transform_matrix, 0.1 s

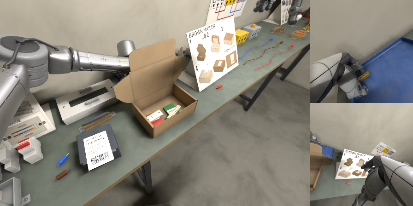R 551 -375 400, 0 0 -100, 100 0 0, 104, tips 9 -10 133, 25 112 135, 7 113 135, -11 113 131. L 810 105 24, 0 0 -100, -84 -54 0, 40, tips 14 -22 134, 25 -78 136, 6 -79 136, -11 -79 131. Base. Camera 136 -9 506, 68 -6 -73, -9 -100 0
right matrix: 0.000 1.000 -0.002 0.551 1.000 0.000 0.002 -0.375 0.002 -0.002 -1.000 0.400; gripper: 0.104; thumb: 0.009 -0.010 0.133; index: 0.025 0.112 0.135; middle: 0.007 0.113 0.135; ring: -0.011 0.113 0.131
left matrix: 0.544 -0.839 0.004 0.810 -0.839 -0.544 -0.005 0.105 0.006 -0.001 -1.000 0.024; gripper: 0.040; thumb: 0.014 -0.022 0.134; index: 0.025 -0.078 0.136; middle: 0.006 -0.079 0.136; ring: -0.011 -0.079 0.131
base: 0.000 0.000 0.000

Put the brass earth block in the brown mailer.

right matrix: 0.000 1.000 -0.001 0.551 1.000 0.000 0.001 -0.375 0.001 -0.001 -1.000 0.400
left matrix: 0.545 -0.839 0.005 0.809 -0.839 -0.545 -0.005 0.105 0.007 -0.002 -1.000 0.018; gripper: 0.041; ring: -0.011 -0.080 0.131
